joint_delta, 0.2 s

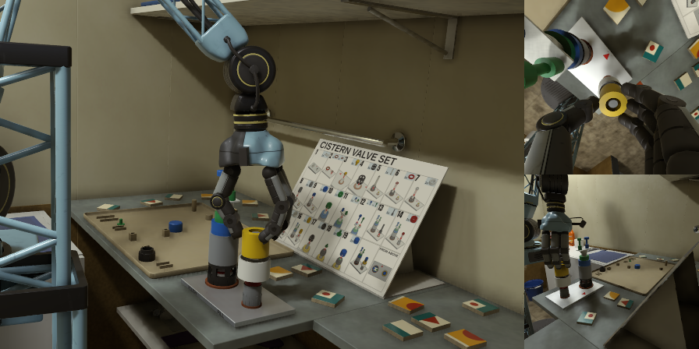R joints 34 14 -59 129 13 40 23, 61 -479 162, -7 -8 -99, -58 -81 10, 45, tips 0 -32 176, 30 24 177, 0 36 178, -30 24 177. Torso joints 499. Base. Camera -818 -86 447, 89 -41 -19, -40 -91 6

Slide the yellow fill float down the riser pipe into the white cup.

R507505506504509490492486t500509498i500500500m500484496r500500500 B500500500
